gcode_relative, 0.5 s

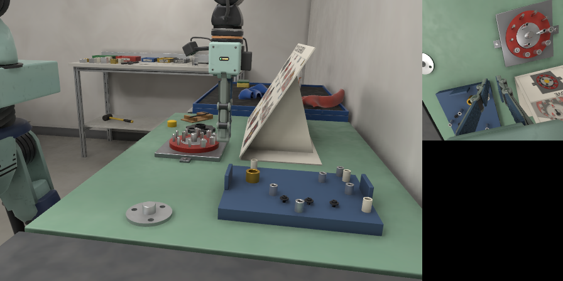R 540 47 942, 0 0 -100, -2 100 0, 22. Base. Camera 623 -681 1137, -14 95 -29, 99 15 2

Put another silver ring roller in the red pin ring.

G91 G1 X64.7 Y-91.5 Z-0.8 A-0.3 B0.0 C-9.3 S21.7
